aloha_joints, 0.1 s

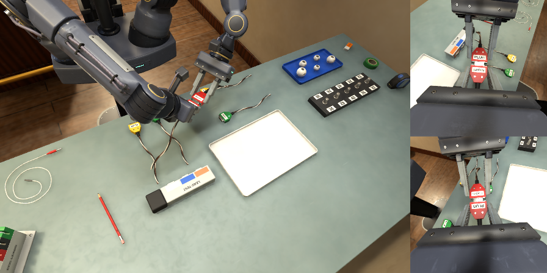R joints -21 64 0 59 27 72 73, 510 135 978, -35 62 -70, 87 50 0, 39. L joints 21 24 8 112 41 34 68, 485 179 978, 36 -62 -70, -87 -50 -1, 39. Torso joints 536. Camera 944 -49 1543, -47 27 -84, 41 91 6
[0.370, 0.422, 0.134, 1.956, 0.718, 0.599, 1.194, 0.35, -0.365, 1.115, 0.005, 1.036, 0.480, 1.259, 1.270, 0.35, 0.536]

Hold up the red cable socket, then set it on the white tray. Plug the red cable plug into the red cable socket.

[0.379, 0.440, 0.162, 1.954, 0.755, 0.588, 1.164, 0.00, -0.368, 1.125, 0.025, 1.044, 0.499, 1.255, 1.261, 0.00, 0.536]
